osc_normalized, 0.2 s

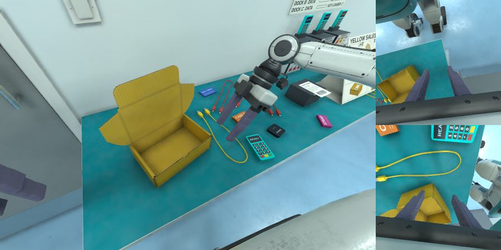R 425 -262 112, -4 47 -88, -98 15 13, 75. L 316 197 232, 5 -14 -99, 0 99 -14, 50. Base. Head -20 46. Camera 146 -28 485, 65 -24 -72, -34 -94 0

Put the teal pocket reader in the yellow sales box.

[-0.032, -0.111, 0.003, -0.092, 0.069, -0.312, -0.17, 0.000, 0.000, 0.000, 0.000, 0.000, 0.000, 0.23, 0.000, 0.000, 0.000, 0.000, 0.000]
